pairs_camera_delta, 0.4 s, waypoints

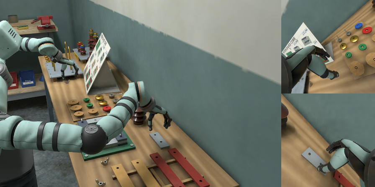R 73 137 1239, 1 92 40, 93 -15 34, 54, tips 13 6 105, 18 72 105, 4 72 106. L -368 -89 1574, 2 92 40, -80 25 -54, 53, tips 13 -7 104, 17 -72 105, 3 -72 105. Base. Camera 1493, -2 -92 -40

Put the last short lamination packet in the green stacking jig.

R: position x=+4 y=+39 z=+17 rotation rx=+0.7 ry=+0.7 rz=-1.7 grip=+1 thumb thumb_x=+0 thumb_y=-1 thumb_z=+0 index index_x=+0 index_y=+0 index_z=+0 middle middle_x=+0 middle_y=+1 middle_z=+0 | L: position x=+0 y=+0 z=-1 grip=+1 thumb thumb_x=+0 thumb_y=+0 thumb_z=+0 index index_x=+0 index_y=+0 index_z=+0 middle middle_x=+0 middle_y=+0 middle_z=+0 | base forward=+0 left=+0 turn_left=+0.0
